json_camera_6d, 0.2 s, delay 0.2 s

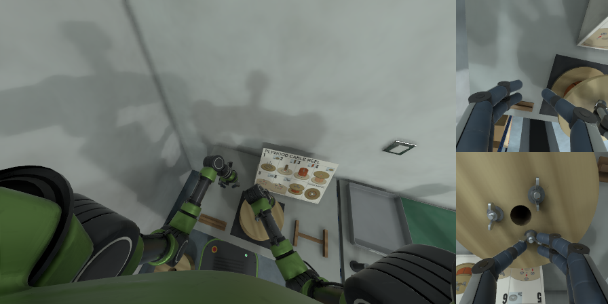R 181 293 881, -2 45 89, -99 -13 4, 15, tips 0 -16 145, 12 16 146, -12 15 146. L 6 188 892, 0 56 83, 98 18 -13, 30, tips 0 24 146, 12 -23 147, -12 -23 147. Base. Camera 1033, 0 -56 -83
{"right": {"position": [0.181, 0.293, 0.881], "rotation": [-0.131, 0.883, -0.450, -0.991, -0.128, 0.037], "gripper": 0.015, "thumb": [0.000, -0.016, 0.145], "index": [0.012, 0.016, 0.146], "middle": [-0.012, 0.015, 0.146]}, "left": {"position": [0.006, 0.188, 0.892], "rotation": [0.221, -0.810, 0.543, 0.975, 0.181, -0.126], "gripper": 0.030, "thumb": [0.000, 0.024, 0.146], "index": [0.012, -0.023, 0.147], "middle": [-0.012, -0.023, 0.147]}, "base": [0.000, 0.000, 0.000]}

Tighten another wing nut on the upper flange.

{"right": {"position": [0.179, 0.283, 0.857], "rotation": [0.101, 0.884, -0.456, -0.994, 0.074, -0.077], "gripper": 0.021, "thumb": [0.000, -0.019, 0.145], "index": [0.012, 0.019, 0.146], "middle": [-0.012, 0.019, 0.146]}, "left": {"position": [0.005, 0.188, 0.892], "rotation": [0.221, -0.810, 0.543, 0.975, 0.182, -0.126], "gripper": 0.030, "thumb": [0.000, 0.024, 0.146], "index": [0.012, -0.023, 0.147], "middle": [-0.012, -0.023, 0.147]}, "base": [0.000, 0.000, 0.000]}
